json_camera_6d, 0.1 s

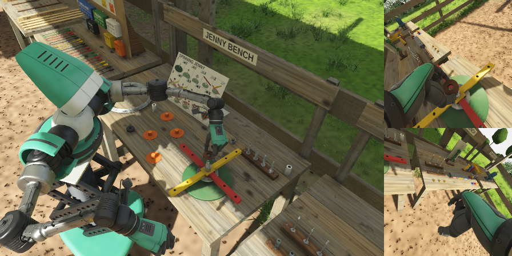R -101 341 811, 0 74 67, 100 6 -7, 42, tips 15 7 125, 15 86 125, 6 43 74, -10 41 65, -21 39 59. L 75 113 1217, -27 77 57, -37 -63 68, 26, tips 15 -18 124, 15 -73 125, 6 -45 63, -10 -42 56, -22 -42 51. Base. Camera 1081, 0 -74 -67
{"right": {"position": [-0.101, 0.341, 0.811], "rotation": [0.095, -0.665, 0.741, 0.996, 0.062, -0.071], "gripper": 0.042, "thumb": [0.015, 0.007, 0.125], "index": [0.015, 0.086, 0.125], "middle": [0.006, 0.043, 0.074], "ring": [-0.010, 0.041, 0.065], "little": [-0.021, 0.039, 0.059]}, "left": {"position": [0.075, 0.113, 1.217], "rotation": [-0.886, 0.029, -0.462, -0.375, -0.631, 0.679], "gripper": 0.026, "thumb": [0.015, -0.018, 0.124], "index": [0.015, -0.073, 0.125], "middle": [0.006, -0.045, 0.063], "ring": [-0.010, -0.042, 0.056], "little": [-0.022, -0.042, 0.051]}, "base": [0.000, 0.000, 0.000]}

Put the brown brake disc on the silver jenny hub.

{"right": {"position": [-0.101, 0.340, 0.812], "rotation": [0.095, -0.665, 0.741, 0.996, 0.063, -0.071], "gripper": 0.042, "thumb": [0.015, 0.007, 0.125], "index": [0.015, 0.086, 0.125], "middle": [0.006, 0.043, 0.074], "ring": [-0.010, 0.041, 0.065], "little": [-0.021, 0.039, 0.059]}, "left": {"position": [0.075, 0.125, 1.225], "rotation": [-0.886, 0.029, -0.462, -0.375, -0.632, 0.679], "gripper": 0.011, "thumb": [0.016, -0.033, 0.122], "index": [0.017, -0.059, 0.122], "middle": [0.006, -0.045, 0.063], "ring": [-0.010, -0.043, 0.056], "little": [-0.021, -0.041, 0.051]}, "base": [0.000, 0.000, 0.000]}
